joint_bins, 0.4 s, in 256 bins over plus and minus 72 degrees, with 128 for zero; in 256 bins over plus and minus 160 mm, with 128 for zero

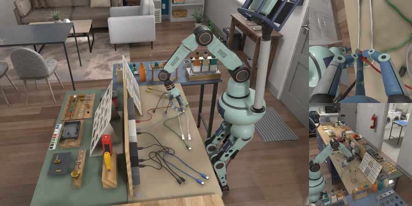R joints 1 33 104 26 64 25, 387 90 940, -39 40 -83, 60 -57 -56, 6, tips 0 -5 144, 13 6 146, -13 5 146. Torso joints 293. Base. Camera 707 1479 1965, -8 -82 -57, -99 11 -2

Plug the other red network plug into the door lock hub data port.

114 118 145 157 97 160 0 128 127 128 129 129 128 128 129 128 128 128 128 128
